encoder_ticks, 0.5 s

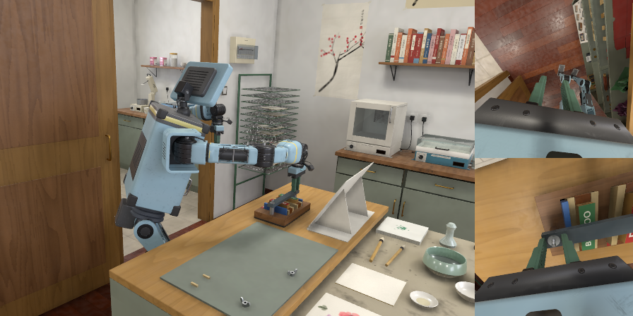R joints 107 18 -92 55 90 -86 91, 633 -168 107, 0 1 -100, -81 -59 0, 30. L joints 123 71 -85 131 105 -101 62, 342 307 240, 0 0 -100, 1 -100 0, 30. Torso joints 463. Base. Camera -266 -1772 742, 32 91 -26, 94 -33 4
3265,2255,996,2670,3076,1071,3080,30,3442,2859,1086,3543,3246,903,2756,30,463,0,0,2048

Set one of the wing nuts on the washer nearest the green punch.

3291,2369,1009,2808,3081,1041,3052,30,3441,2858,1086,3544,3245,904,2757,30,463,0,0,2048
